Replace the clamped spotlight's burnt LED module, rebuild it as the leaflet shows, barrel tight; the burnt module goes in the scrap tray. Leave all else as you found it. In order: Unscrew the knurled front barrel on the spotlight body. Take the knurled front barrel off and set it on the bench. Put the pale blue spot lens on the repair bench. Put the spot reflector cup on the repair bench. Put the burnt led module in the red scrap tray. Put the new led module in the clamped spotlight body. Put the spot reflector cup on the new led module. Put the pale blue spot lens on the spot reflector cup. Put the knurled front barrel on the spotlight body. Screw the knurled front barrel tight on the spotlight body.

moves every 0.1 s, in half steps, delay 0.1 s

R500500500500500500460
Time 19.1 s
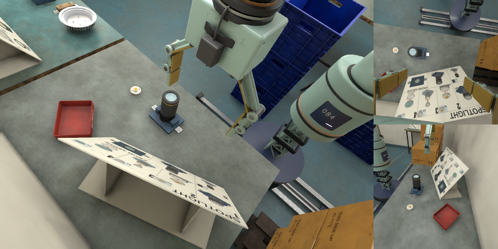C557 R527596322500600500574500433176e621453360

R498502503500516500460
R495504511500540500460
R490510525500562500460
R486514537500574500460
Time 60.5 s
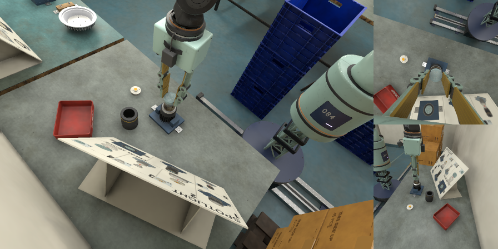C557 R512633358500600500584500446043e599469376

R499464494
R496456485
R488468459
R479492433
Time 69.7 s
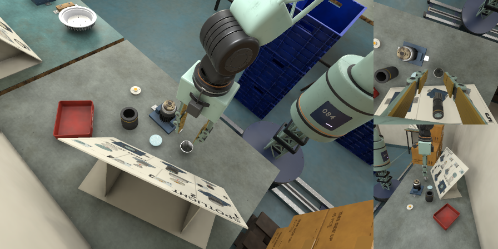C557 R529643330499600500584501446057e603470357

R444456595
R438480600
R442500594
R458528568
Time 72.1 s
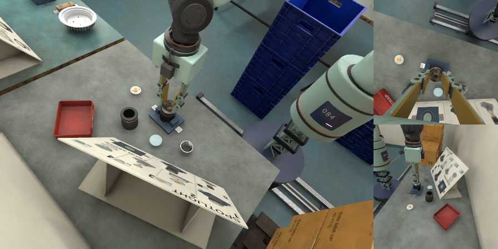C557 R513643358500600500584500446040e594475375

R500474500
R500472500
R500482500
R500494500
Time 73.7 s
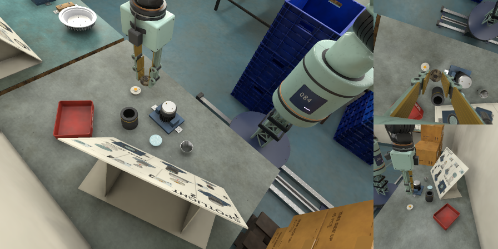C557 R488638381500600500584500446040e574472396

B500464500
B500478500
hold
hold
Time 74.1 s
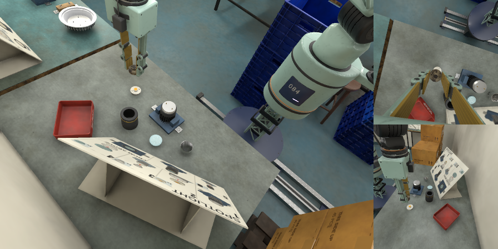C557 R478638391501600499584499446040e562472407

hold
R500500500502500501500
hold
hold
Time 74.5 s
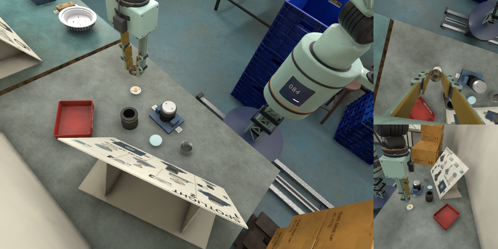C557 R478638390500600500584500446040e562472407

R493486493
R481472482
R457468454
R431480431
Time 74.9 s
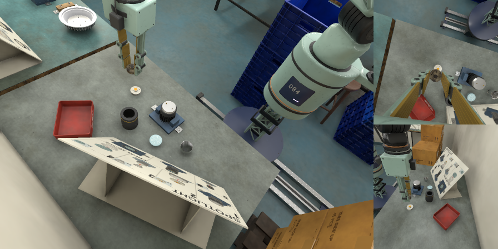C557 R476635388500600500584500446040e562472406

R413494413
R407502406
R404510404
R404518404
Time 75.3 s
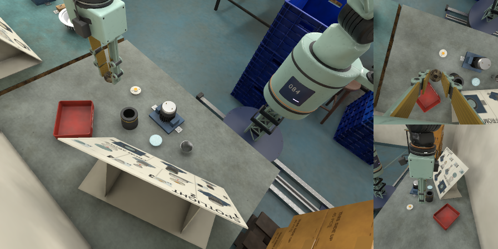C557 R459633370502600501584499446040e555484397

R407528406
R411540409
R421562421
R437576437
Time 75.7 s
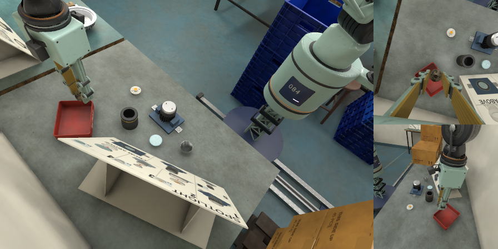C557 R440638352503600501584499446040e544507386

R459574461
R480556480
R494530495
hold
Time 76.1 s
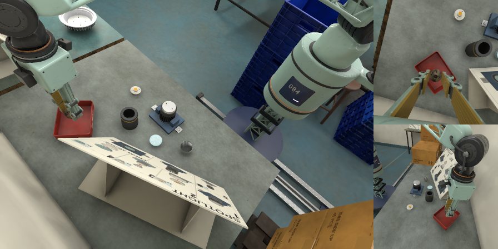C557 R433651345502600501584499446040e537528380

hold
hold
hold
hold
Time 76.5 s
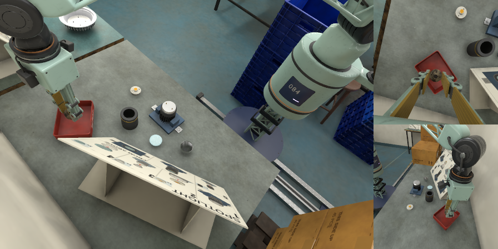C557 R433652345500600500584500446040e538526381

hold
R500516500
R500534500
R500552500
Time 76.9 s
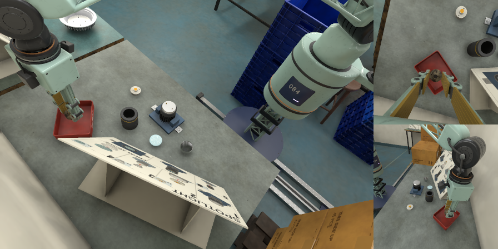C557 R433653345500600500584500446040e537527381

R498552499
R498540499
R500526500
hold
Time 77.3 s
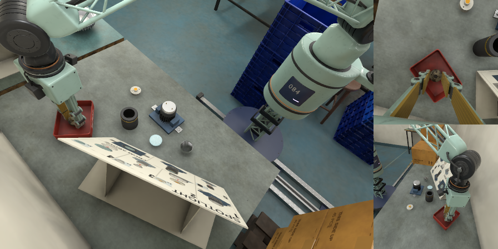C557 R433664345501600500584500446040e536533380

hold
hold
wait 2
R500502500500500500514
hold
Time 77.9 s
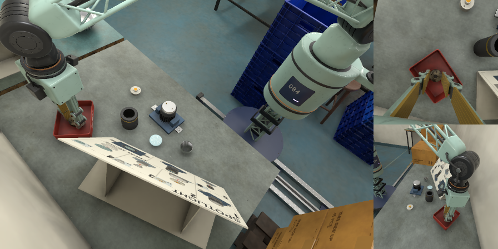C557 R433664345500600500584500446040e536533380

hold
hold
R500498500
hold
hold
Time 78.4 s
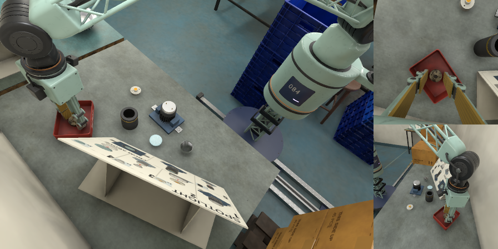C557 R433664345500600500584500446054e536533380

hold
R500484500
R500466500500498500503
R503440502500492500500
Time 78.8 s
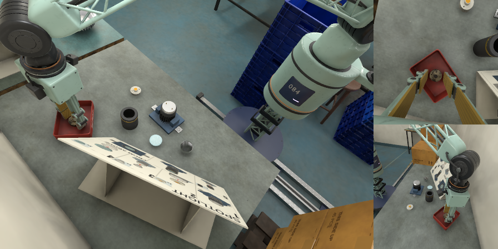C557 R433663345500600500584500446054e536532380

R510432510500482500500
R534444532500468500500
R557464554501454498500
R576486572501446498500
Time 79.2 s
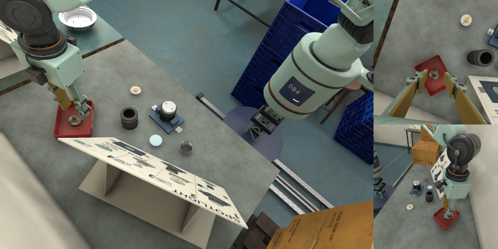C557 R437650349499600500592501460057e539520382

R585492581501442498500
R590496587500438497500
R590498584501436496500
R588500583504438495500
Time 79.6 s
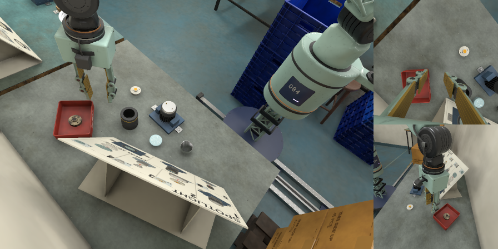C557 R455649365498600499600502502057e548498391

R588500583504440495500
R586504582504442495500
R578512576504448495500
R556532555504458495500
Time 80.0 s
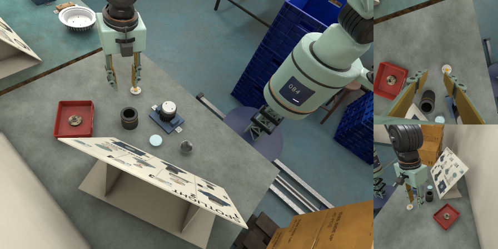C557 R473650382498600499590502544057e555483400

R532546531504472495500
R512544511502486494500
R503526502
R499510502501500498500
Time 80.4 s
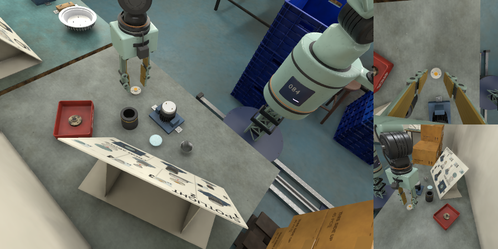C557 R479657387499600499581501559057e555482404

hold
hold
hold
R500514500
R500528500
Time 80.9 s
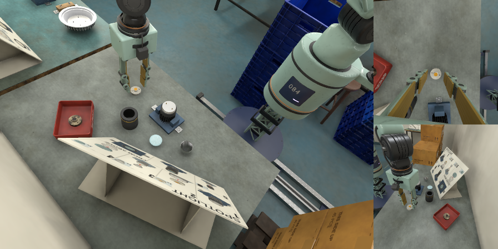C557 R479658387500600500581500559057e554483403

R500536500
R501528498
R500516500
hold
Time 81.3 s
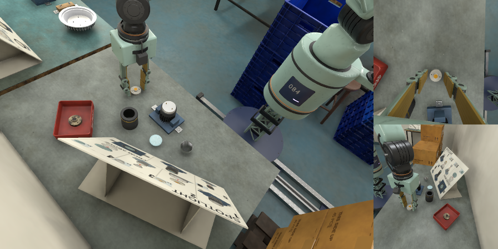C557 R479664387500600500581500559057e551487403

hold
hold
R500500500500500500460
R500500500500500500460
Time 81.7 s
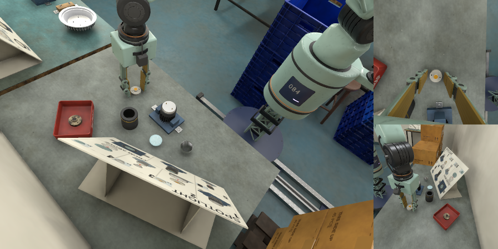C557 R479665387500600500581500559057e551488403

R500500500500500500460
R500500500500500500460
R500500500500500500460
hold
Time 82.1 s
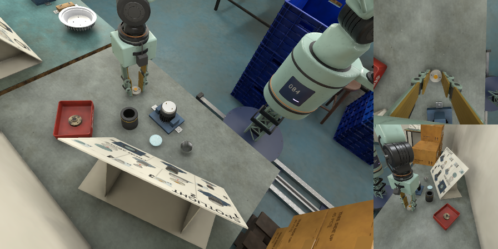C557 R479665387500600500581500559040e551488403

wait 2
R500484500
R501466498500504500500
R506434495500524500500
R514414488500546500500
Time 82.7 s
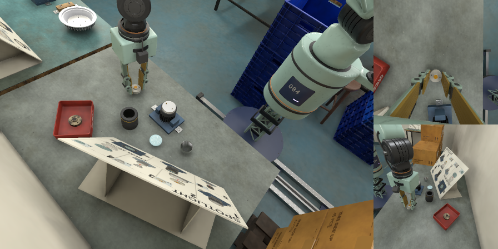C557 R479662387500600500581500558040e552485403

R533400475501560498500
R552402459500566497500
R570420440501572496500
R583440429501572496500
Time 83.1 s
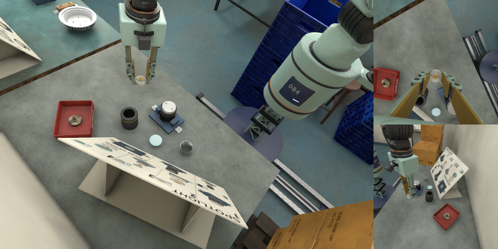C557 R487641381498600500599502516040e564471402

R589466424501570496500
R595480423499568494500
R586502429498564496500
R573522439498558496500
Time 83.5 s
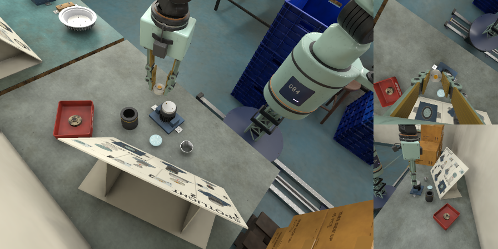C557 R505634365498600501594502466040e577460393

R546536459498540496500
R521538481498518496500
R505528496
hold
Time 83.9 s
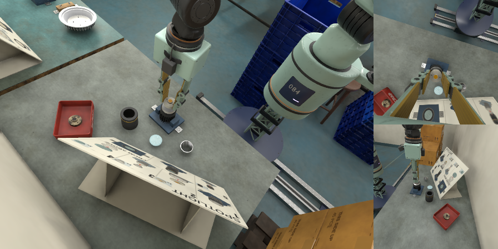C557 R513640358500600501584501445040e579461386

hold
hold
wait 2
R500502500
R500506500
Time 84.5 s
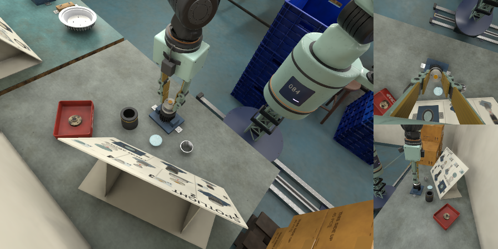C557 R513641358500600500584500445040e578462386

R500508500
R498510499
R498508499
R500510500
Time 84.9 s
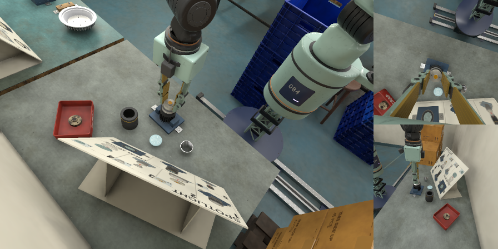C557 R513642358500600500584500445040e577463386

R500508500
hold
hold
R500502500500500500517
hold
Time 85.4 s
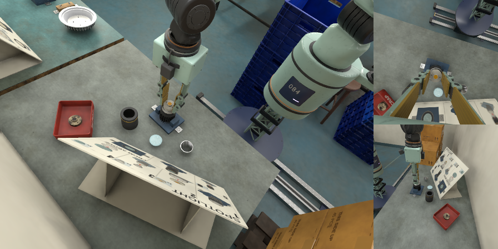C557 R513644358500600500584500445040e577464385

hold
hold
hold
hold
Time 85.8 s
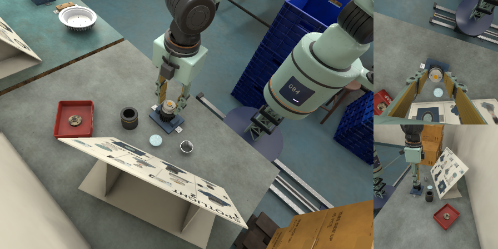C557 R513644358500600500584500445058e577464385

R500482500
R502462497500500500504
R510446483
R524450460
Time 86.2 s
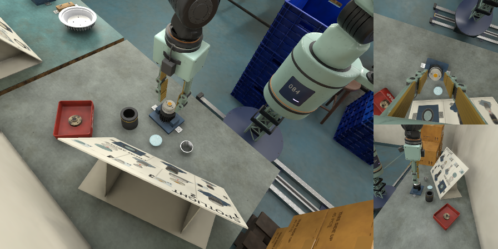C557 R513639358500600500584500445057e579462386

R543470430
R559488404
R565506389
R564516393
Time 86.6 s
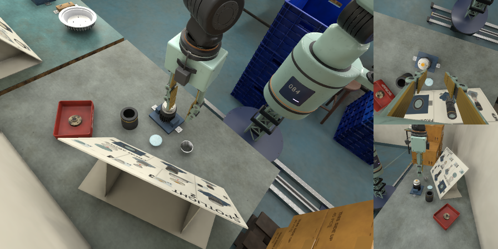C557 R522633342499600501584501445061e587457380

R552544417498498499500
R535574444
R514588473
R506580492
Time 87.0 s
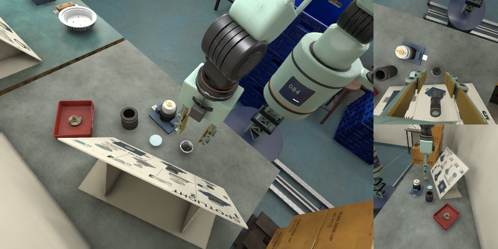C557 R531644327499600502584501446061e589462366

R502556501
R499534502
R499512502
hold
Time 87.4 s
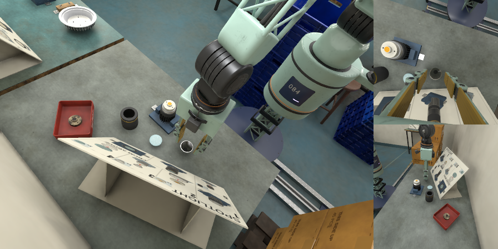C557 R531654327500600501584500446061e584469362

hold
hold
R500514500
R500524500
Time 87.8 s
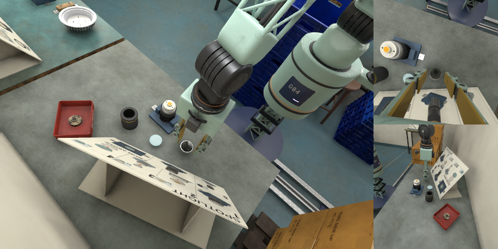C557 R531654327500600500584500446061e583470362

R500530500
R500524500
R500514500
hold
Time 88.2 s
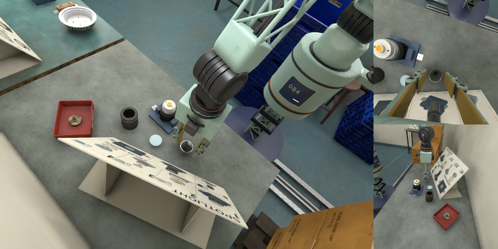C557 R531660327500600500584500446061e581473360

hold
hold
hold
R500500500500500500460
R500500500500500500460
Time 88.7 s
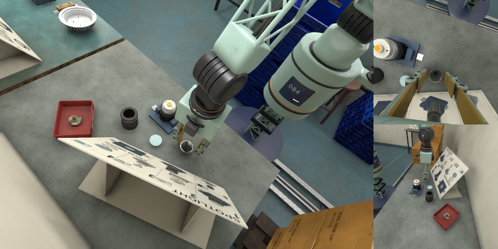C557 R531660327500600500584500446061e581473360

R500500500500500500460
R500500500500500500460
R500500500500500500490
R500500500500500500490
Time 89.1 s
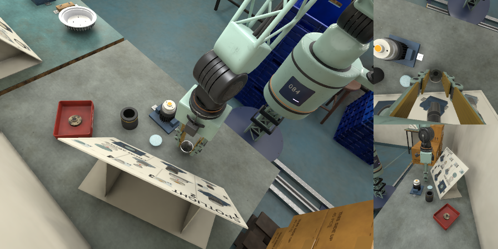C557 R531660327500600500584500446044e581473360

R500500500500500500490
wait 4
R500486500
R500470500
R498442503
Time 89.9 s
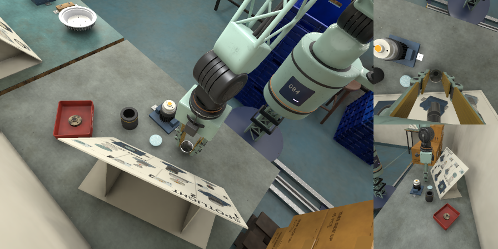C557 R531659327500600500584500446044e581473360

R493420510
R485398524
R476394540
R463408562
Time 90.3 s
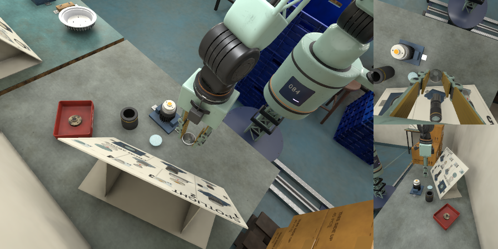C557 R530644329499600500584501446044e588463367

R450426580
R442452594
R439474599
R447502587
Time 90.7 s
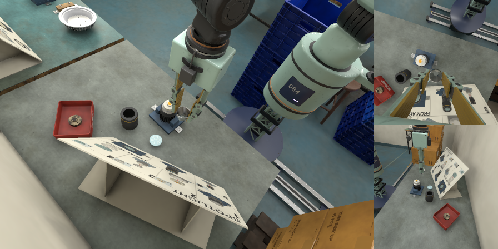C557 R521628344500600499584500446044e590454381

R458522568
R476534540
R491534516
R499522502
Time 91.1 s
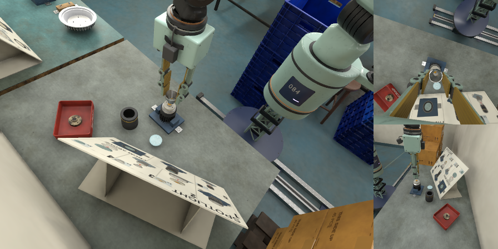C557 R513630358501600499584499446044e583456389

R501510498
hold
hold
hold
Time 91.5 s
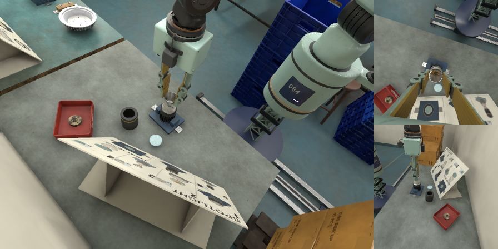C557 R513633358500600500584500446044e582458388

R500504500
R500508500
R500510500
R500510500
R500510500
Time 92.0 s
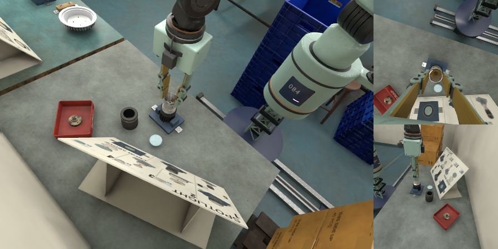C557 R513634358500600500584500446044e582458387

R500508500
R500504500
R500500500
hold
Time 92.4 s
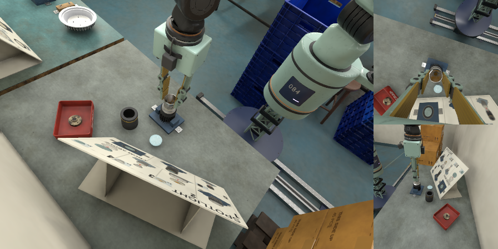C557 R513636358500600500584500446044e581459387

hold
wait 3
R500500500500500500517
hold
hold
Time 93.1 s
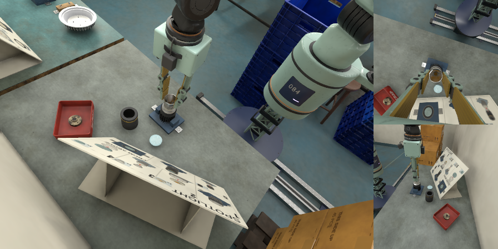C557 R513636358500600500584500446047e581459387

hold
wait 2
R500482500
R500464497
R494448484
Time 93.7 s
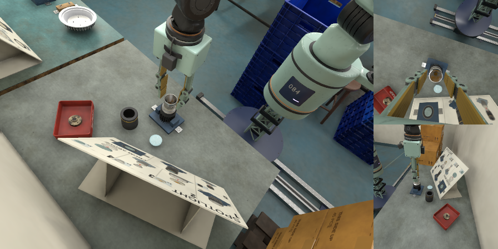C557 R513636358500600500584500446061e581459387

R488450465
R479474433
R472508409
R470554402
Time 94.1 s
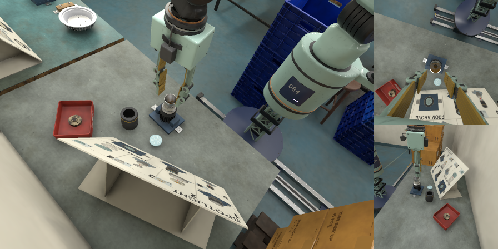C557 R510625352499600500584500446061e585456386

R474584417
R480604442
R488616462
R494604481
